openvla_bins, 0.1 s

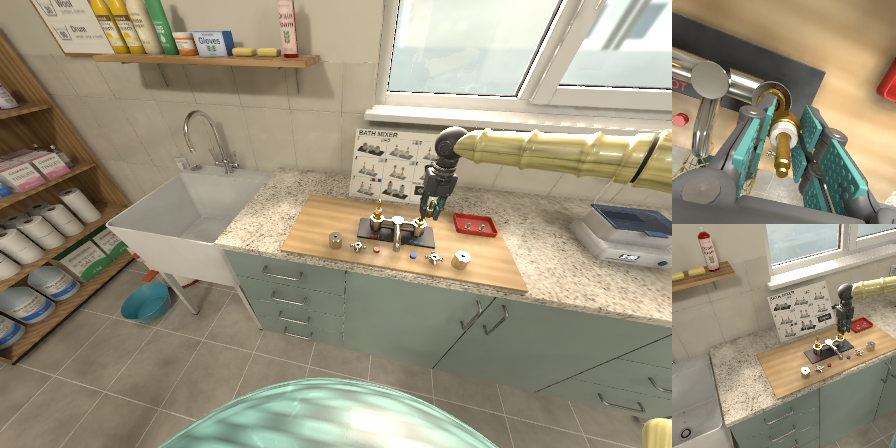R 316 -43 759, 0 75 66, 99 10 -12, 27. Base. Camera 611, 0 -75 -66

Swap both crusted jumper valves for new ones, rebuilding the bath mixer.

124 127 129 128 107 109 0 128 128 128
